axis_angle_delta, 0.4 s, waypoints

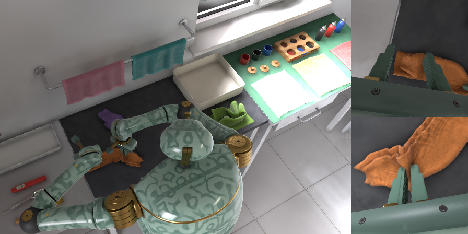R 433 94 33, -1 0 -100, 83 56 -1, 7. L 468 262 107, 57 1 -82, 4 -100 1, 46. Base. Camera -289 329 1451, 46 -32 -83, -49 -87 6

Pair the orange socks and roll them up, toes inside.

right position: 2.5 -5.3 14.2; rotation: 0.02 -0.02 -1.00 7.6; gripper: 0.8
left position: 0.0 0.0 0.0
base: 0.0 0.0 0.0
